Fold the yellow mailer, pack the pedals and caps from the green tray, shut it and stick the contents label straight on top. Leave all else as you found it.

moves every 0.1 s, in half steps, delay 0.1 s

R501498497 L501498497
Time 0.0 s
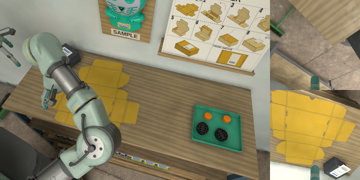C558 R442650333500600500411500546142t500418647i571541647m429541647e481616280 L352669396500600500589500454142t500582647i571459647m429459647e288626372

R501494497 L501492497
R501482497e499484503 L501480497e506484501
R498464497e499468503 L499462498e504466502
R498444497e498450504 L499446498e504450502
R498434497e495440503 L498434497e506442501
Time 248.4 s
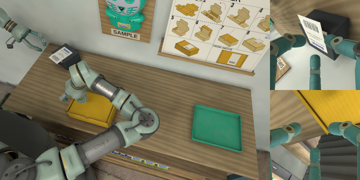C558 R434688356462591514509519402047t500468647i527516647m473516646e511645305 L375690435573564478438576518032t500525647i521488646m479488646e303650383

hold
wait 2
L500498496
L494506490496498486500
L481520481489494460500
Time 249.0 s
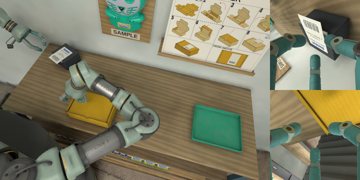C558 R434688356462591514509519402047t500468647i527516647m473516646e511645305 L375690435573564478438577518032t500525647i521488646m479488646e303650383

L470534474484490437500
L463542471481488425500
L481546474482490426500
L514552477484494437500
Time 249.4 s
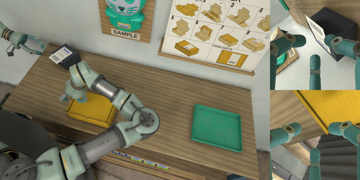C558 R434688356462591514509519402047t500468647i527516647m473516646e511645305 L372695432590538477463593509032t500525647i521488646m479488646e297662378

L547546480489498453500
L562528482
L564512481498500489500
L561502480
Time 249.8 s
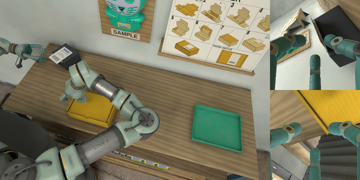C558 R434688356462591514509518402047t500468647i527516647m473516646e511645305 L376702429597506478494600501032t500525647i521488646m479488646e306676376

L558502480
L556500484
L545498488
L528498492
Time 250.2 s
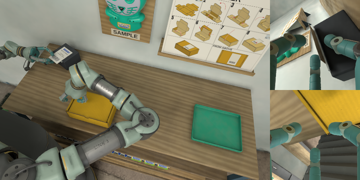C558 R434688356462591514510519402047t500468647i527516647m473516646e511645305 L387703426597505478495600501032t500525647i521488646m479488646e309679375

L508498495
hold
hold
hold
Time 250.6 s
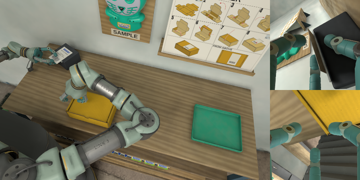C558 R434688356462591514509519402047t500468647i527516647m473516646e511645305 L390704426597505478495600501032t500525647i521488646m479488646e310680375

hold
Lt500494499i496502500m504502500
hold
Lt500495500i496502500
Lt500496500i496503500m504502500
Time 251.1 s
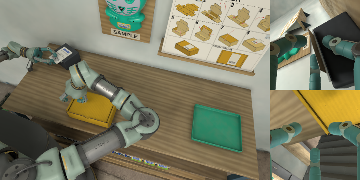C558 R434688356462591514509519402047t500468647i527516647m473516646e511645305 L390704426597505478495600501026t500520646i519489646m482490646e310680375

Lt500496500i496503500m504502500
Lt500495500i496503500
Lt500496500i496502500m504502500
Lt500496500i496502500m504502500
